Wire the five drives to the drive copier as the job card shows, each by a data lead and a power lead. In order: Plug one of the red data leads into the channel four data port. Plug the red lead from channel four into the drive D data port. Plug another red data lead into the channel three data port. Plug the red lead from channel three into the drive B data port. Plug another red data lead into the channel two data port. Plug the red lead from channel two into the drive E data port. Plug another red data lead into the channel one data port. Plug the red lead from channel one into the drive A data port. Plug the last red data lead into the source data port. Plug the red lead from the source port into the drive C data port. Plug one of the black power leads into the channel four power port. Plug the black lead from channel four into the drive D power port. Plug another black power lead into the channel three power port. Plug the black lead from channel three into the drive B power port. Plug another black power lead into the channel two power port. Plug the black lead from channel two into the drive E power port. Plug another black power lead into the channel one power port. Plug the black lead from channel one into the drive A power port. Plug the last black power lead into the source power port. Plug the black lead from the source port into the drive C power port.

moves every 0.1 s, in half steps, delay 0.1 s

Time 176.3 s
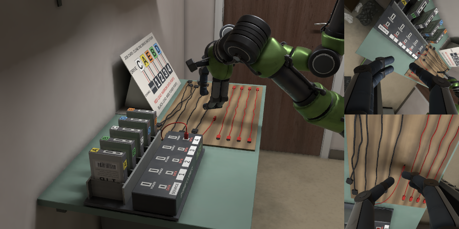C526 R541643595504600504600496506023t500476646i512509647m488523647e632600554 L523595466481592533470462588032t500525646i512476646m488476647e609601440

R508578480
R508578480500502500500
R508576480
R507560484
R506544491
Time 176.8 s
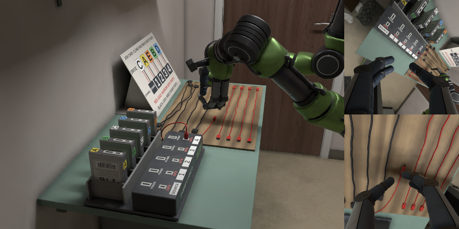C526 R542660591505600504600495505023t500476646i512509647m488523647e635600552 L523595466481592533470462588032t500525646i512476646m488476647e609601440

R503530497
R501524499
R501520499
R500516500
R499508501
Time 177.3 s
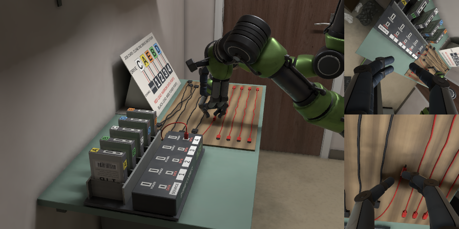C526 R542666590505600504600495505023t500476646i512509647m488523647e635600552 L523595466481592533470462588032t500525646i512476646m488476647e609601440

R493502504
R490502504i500499500
R487502504
R487506504i500499501
R490508504i500501502
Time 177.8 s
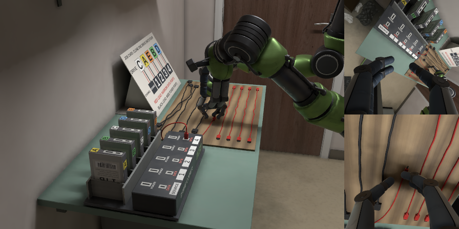C526 R541667591505600504600495505022t500476646i512506646m488523647e633600553 L523595466481592533470462588032t500525646i512476646m488476647e609601440

R492508503i500503502
R494510503i500505502
Ri500508502
R500508500i500510502
R503500500i500512502
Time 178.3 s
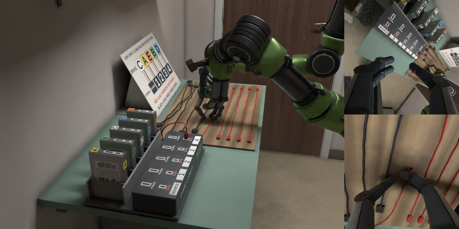C526 R538668592504600504600495505021t500476646i512506646m488523647e631599554 L523595466481592533470462588032t500525646i512476646m488476647e609601440

R504494499i500513503
R506486500i500514504
R506482500i500510504
R510476507i500504503
R512468514i500494500
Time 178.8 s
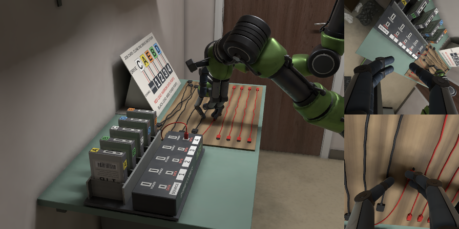C526 R539667592505600504600495505028t500476646i512518649m488523647e632600554 L523595466481592533470462588032t500525646i512476646m488476647e609601440

R516464518i500490498
R516462521i500492497
R513474515i500495498
R509484508
hold
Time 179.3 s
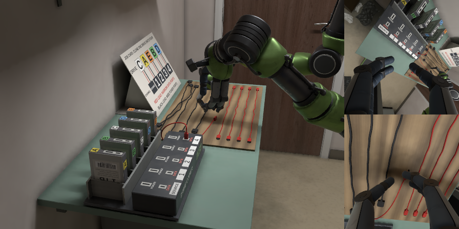C526 R541661595504600504600495505023t500476646i512509647m488523647e633600554 L523595466481592533470462588032t500525646i512476646m488476647e609601440

hold
hold
R503466500
R501432499
R500404500
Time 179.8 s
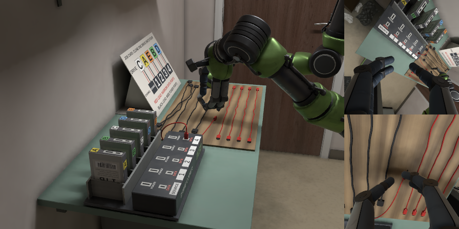C526 R541659595505600504600495505023t500476646i512508647m488523647e633600554 L523595466481592533470462588032t500525646i512476646m488476647e609601440

R501400499
R503424500
hold
hold
hold
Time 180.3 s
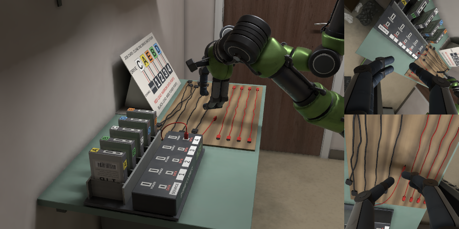C526 R541643595504600504600495505023t500476646i512508647m488523647e632600554 L523595466481592533470462588032t500525646i512476646m488476647e609601440

hold
Rt500507500i500511500m500495500
Ri500513500
hold
hold
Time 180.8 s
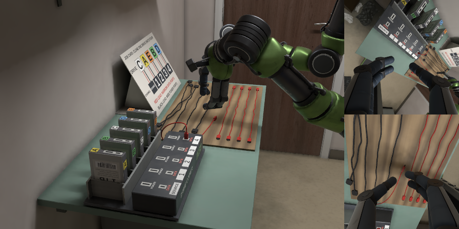C526 R541643595505600504600495505020t500482646i512518647m488519647e632600554 L523595466481592533470462588032t500525646i512476646m488476647e609601440

hold
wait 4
R504524499499498501500
R508550497496496504500
R513570496496496504500
R515576496494494506500
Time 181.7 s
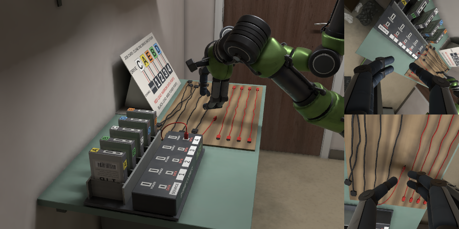C526 R542646595504600503600496506020t500483646i512521647m488518647e633600554 L523595466481592533470462588032t500525646i512476646m488476647e609601440

R515578496496494507500
R514576497496494507500
R511566497
R507550498
R503540500
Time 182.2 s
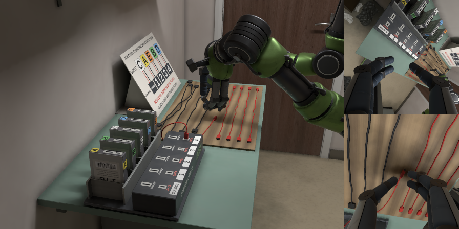C526 R544661595500600500600500510020t500483646i512521647m488518647e636600553 L523595466481592533470462588032t500525646i512476646m488476647e609601440

R503534500
R503530500
R503524500
R501516499
hold
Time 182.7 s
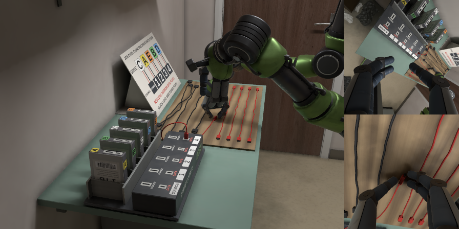C526 R544669595500600500600500510020t500483646i512521647m488518647e636600553 L523595466481592533470462588032t500525646i512476646m488476647e609601440

R501502499
hold
hold
Rt500511498m500488498
hold
Rm500490499
